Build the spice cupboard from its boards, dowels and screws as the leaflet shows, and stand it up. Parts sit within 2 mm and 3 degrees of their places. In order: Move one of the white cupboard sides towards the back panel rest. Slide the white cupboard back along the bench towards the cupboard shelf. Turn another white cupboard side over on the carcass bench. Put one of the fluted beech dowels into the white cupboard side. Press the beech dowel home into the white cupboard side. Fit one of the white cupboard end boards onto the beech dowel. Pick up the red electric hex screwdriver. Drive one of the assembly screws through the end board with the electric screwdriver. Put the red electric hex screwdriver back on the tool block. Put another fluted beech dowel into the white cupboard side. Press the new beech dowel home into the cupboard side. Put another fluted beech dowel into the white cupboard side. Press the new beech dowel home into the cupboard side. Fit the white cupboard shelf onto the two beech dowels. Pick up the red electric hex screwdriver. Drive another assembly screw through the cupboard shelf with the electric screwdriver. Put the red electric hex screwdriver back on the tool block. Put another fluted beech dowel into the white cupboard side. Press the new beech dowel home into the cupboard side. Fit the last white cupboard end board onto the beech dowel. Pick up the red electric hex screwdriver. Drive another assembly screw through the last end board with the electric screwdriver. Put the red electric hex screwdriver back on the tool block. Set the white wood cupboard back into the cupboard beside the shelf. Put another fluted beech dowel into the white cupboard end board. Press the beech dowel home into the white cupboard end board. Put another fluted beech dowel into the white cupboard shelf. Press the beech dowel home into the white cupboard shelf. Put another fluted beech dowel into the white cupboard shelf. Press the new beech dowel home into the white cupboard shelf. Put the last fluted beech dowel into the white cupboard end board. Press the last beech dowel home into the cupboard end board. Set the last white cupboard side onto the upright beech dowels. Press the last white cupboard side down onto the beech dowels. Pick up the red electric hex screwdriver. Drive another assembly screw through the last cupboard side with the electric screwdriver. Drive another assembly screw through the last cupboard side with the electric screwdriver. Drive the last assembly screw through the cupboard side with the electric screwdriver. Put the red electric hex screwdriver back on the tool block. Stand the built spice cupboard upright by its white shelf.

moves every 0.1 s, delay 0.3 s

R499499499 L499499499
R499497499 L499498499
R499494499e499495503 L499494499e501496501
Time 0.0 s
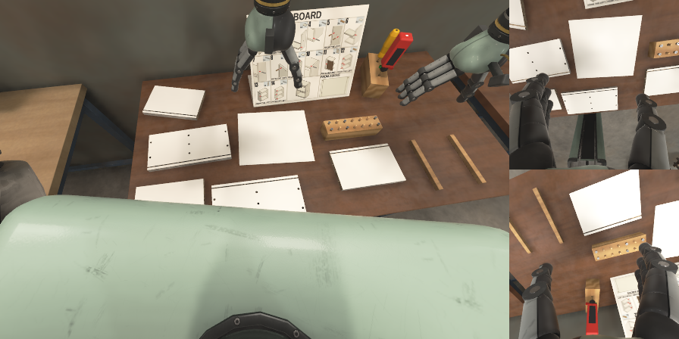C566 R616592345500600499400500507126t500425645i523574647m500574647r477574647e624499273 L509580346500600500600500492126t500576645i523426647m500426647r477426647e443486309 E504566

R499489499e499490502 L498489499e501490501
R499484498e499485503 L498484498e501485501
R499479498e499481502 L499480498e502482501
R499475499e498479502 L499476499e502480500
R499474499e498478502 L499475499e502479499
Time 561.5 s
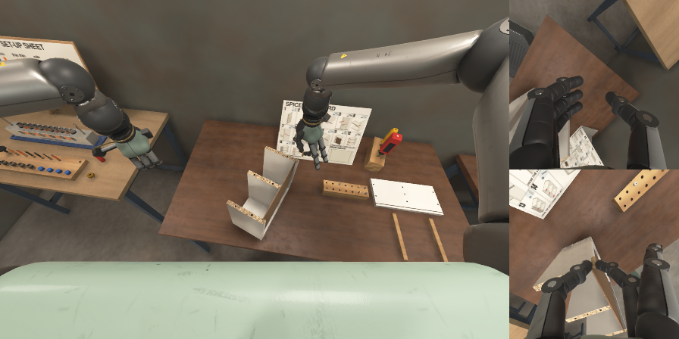C558 R547641365507600496571492430003t500489645i523584643m500509647r477582644e590533321 L414624347492597524457475587034t500526645i523475647m500475647r477475646e369532282 E500557

R495497500500495501500
hold
R501500499500500500500
R501500499
hold
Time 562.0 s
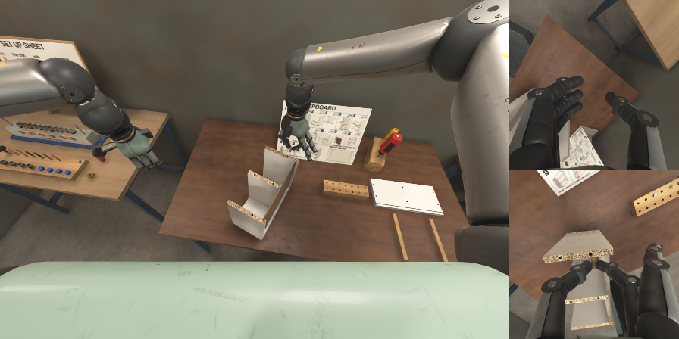C558 R537638367507600496586492449003t500489645i523584643m500509647r477582644e579530323 L415624347492597524457475587034t500526645i523475647m500475647r477475646e369532282 E500557

hold
hold
R503500499
hold
hold
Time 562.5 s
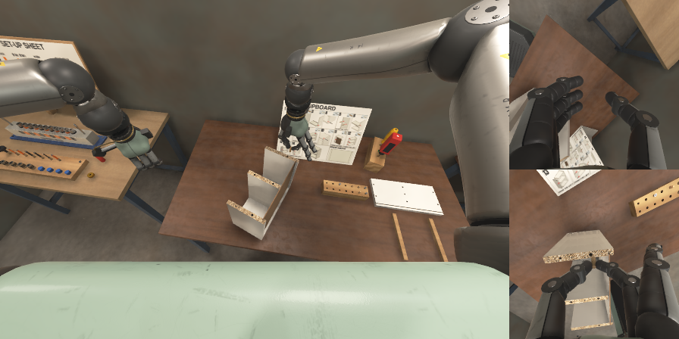C558 R537638367507600496586492449003t500489645i523584643m500509647r477582644e578530323 L414624347492597524457475587034t500526645i523475647m500475647r477475646e369532282 E500557

hold
R500503497501500502500
R499507496502500504500
R499509496503499505500
R499508497503499505500
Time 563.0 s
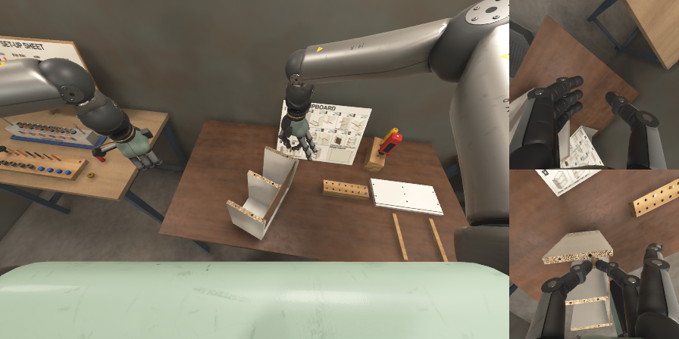C558 R537639367506600497586493449003t500489645i523584643m500509647r477582644e580531323 L414624347492597524457475587034t500526645i523475647m500475647r477475646e369532282 E500557

R499507498
R500506498e495502502
R500504498e495502502
R499503498e498502501
R501503497e499504501
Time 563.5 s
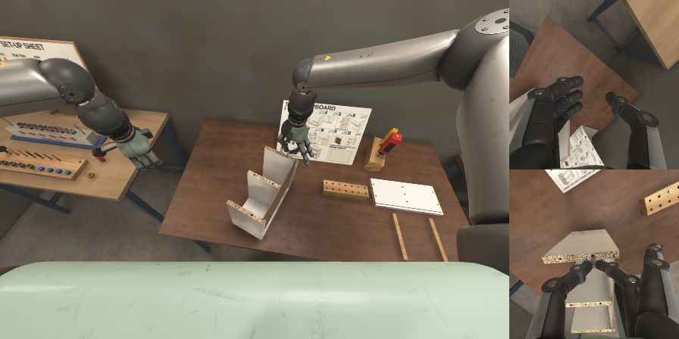C558 R535644367500600500587500450003t500489645i523584643m500509647r477582644e584533323 L414624347492597524457475587034t500526645i523475647m500475647r477475646e368532282 E500557

R501502497e499504501
R501503498e496505502
R501504499e496505502
Re498503501
hold
